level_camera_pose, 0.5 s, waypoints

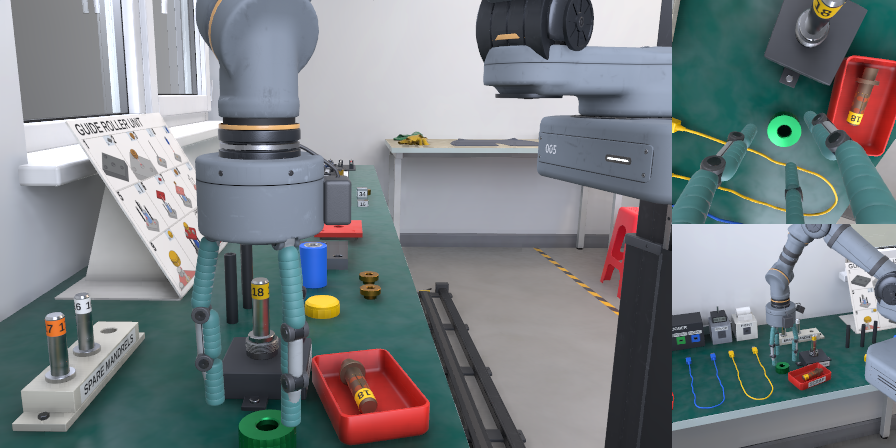R -60 244 471, 0 100 0, 43 0 90, 70. Base. Camera 1082, 0 21 98, 100 0 0
R485561368500600500543500590070 B500500500

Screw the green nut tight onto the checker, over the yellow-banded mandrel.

R485571368500600500544500590065
